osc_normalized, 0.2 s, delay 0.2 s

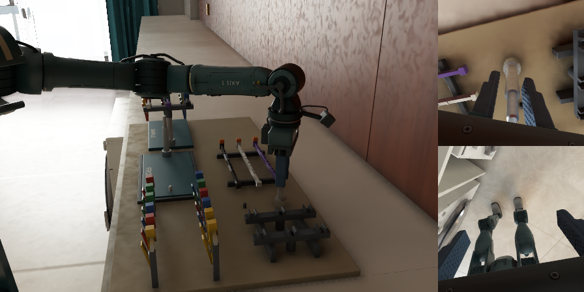R 395 -133 258, 0 0 -100, 0 -100 0, 110. L 510 554 77, 0 0 -100, 31 -95 0, 29. Base. Camera 878 -189 481, -54 75 -37, 82 58 -2

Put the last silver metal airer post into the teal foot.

[0.000, 0.000, 0.000, 0.000, 0.000, 0.000, -1.00, 0.000, 0.000, 0.000, 0.000, 0.000, 0.000, 1.00, 0.000, 0.000, 0.000]
